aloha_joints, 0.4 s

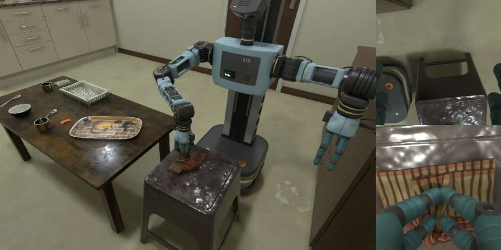R joints 71 22 -84 81 73 -86 -121, 506 -65 29, 0 0 -100, -100 2 0, 0, tips 18 -2 131, 19 7 133, -19 7 132, -19 -9 132. L joints 108 66 -89 77 -87 108 7, 489 446 277, 0 0 -100, 100 -9 0, 112, tips 19 66 131, 19 -66 131, -19 -66 131, -19 66 131. Torso joints 370. Camera 1128 350 705, -69 -44 -57, -54 84 1
[1.886, 1.158, -1.554, 1.351, -1.514, 1.891, 0.118, 1.00, 0.019, 0.066, 0.131, 0.019, -0.066, 0.131, -0.019, -0.066, 0.131, -0.019, 0.066, 0.131, 1.247, 0.376, -1.459, 1.407, 1.273, -1.510, -2.103, 0.00, 0.018, -0.002, 0.131, 0.019, 0.007, 0.133, -0.019, 0.007, 0.132, -0.019, -0.009, 0.132, 0.370]

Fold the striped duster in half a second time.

[1.885, 1.158, -1.554, 1.350, -1.514, 1.891, 0.117, 1.00, 0.019, 0.066, 0.131, 0.019, -0.066, 0.131, -0.019, -0.066, 0.131, -0.019, 0.066, 0.131, 1.261, 0.280, -1.447, 1.217, 1.305, -1.518, -2.199, 0.00, 0.018, 0.024, 0.113, 0.019, -0.034, 0.101, -0.019, -0.034, 0.100, -0.019, 0.032, 0.101, 0.370]
